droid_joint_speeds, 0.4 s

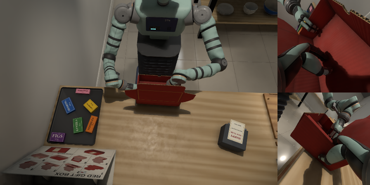R joints 38 25 -4 98 116 -118 -13, 479 -129 887, 0 23 -97, 2 97 23, 4, tips 13 35 102, 18 51 105, 3 53 104. L joints 60 38 -47 104 87 -85 14, 488 34 878, 11 11 -99, -27 96 8, 29, tips 13 -18 105, 18 -58 106, 4 -61 105. Torso joints 221. Base. Camera 980 -50 1924, -43 -6 -90, -8 100 -3

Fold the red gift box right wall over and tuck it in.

[0.01, -0.06, -0.05, -0.02, -0.14, -0.07, 0.04, 1.00, -0.007, -0.043, 0.023, 0.002, 0.032, 0.013, -0.001, 0.016, 0.006, 0.00, 0.00, 0.00, -0.01, 0.00, 0.00, -0.01, 0.62, 0.000, 0.000, 0.000, -0.001, -0.003, -0.001, 0.000, 0.000, 0.000, -0.001, 0.000, 0.000, 0.000]
